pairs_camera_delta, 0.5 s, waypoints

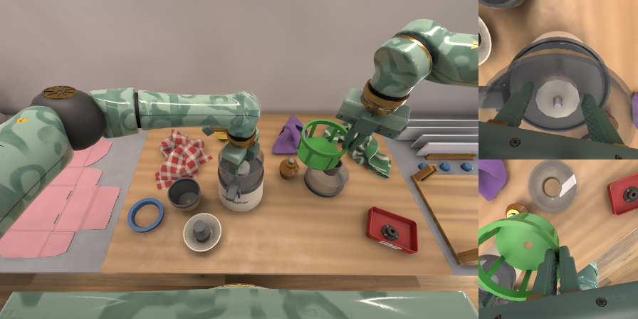R 256 -35 485, 0 58 82, 85 43 -31, 6. L 5 20 608, 0 58 82, 50 -71 50, 64. Base. Head 0 54. Camera 662, 0 -58 -81

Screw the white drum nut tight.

R: position x=+0 y=+0 z=+0 rotation rx=+0.0 ry=-0.1 rz=+0.0 grip=-6 | L: position x=+0 y=+0 z=-1 rotation rx=+0.4 ry=+1.2 rz=+1.7 grip=-24 | base forward=+0 left=+0 turn_left=+0.0
